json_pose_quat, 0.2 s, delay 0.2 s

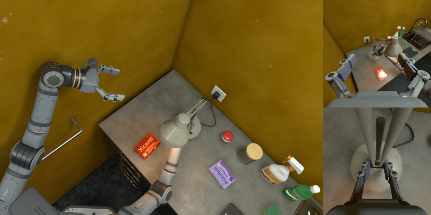R 637 -581 961, 48 -35 -81, -60 -80 0, 31. L 551 -205 1446, 18 -91 -38, -97 -24 11, 106. Camera 84 -253 2197, 46 -12 -88, 2 -99 14
{"right": {"position": [0.637, -0.581, 0.961], "rotation": [0.096, 0.902, -0.300, 0.296], "gripper": 0.031}, "left": {"position": [0.551, -0.205, 1.446], "rotation": [0.377, 0.673, -0.489, 0.408], "gripper": 0.106}}

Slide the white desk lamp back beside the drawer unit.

{"right": {"position": [0.651, -0.559, 0.966], "rotation": [0.044, 0.939, -0.131, 0.315], "gripper": 0.000}, "left": {"position": [0.550, -0.205, 1.446]}}
